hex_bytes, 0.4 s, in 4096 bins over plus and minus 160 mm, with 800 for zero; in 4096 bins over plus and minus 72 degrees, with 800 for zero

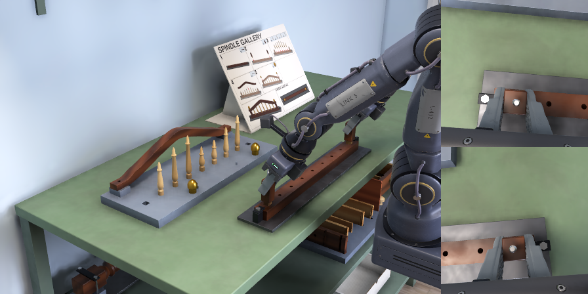R 372 639 1527, -40 86 31, 61 0 79, 23. L 104 640 1177, -40 86 30, 61 0 80, 23. Base. Camera 725, 0 42 91, 100 1 0

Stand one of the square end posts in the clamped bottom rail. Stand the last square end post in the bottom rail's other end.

7CD802850800800800FFF7D480585D800800800FFF800800800
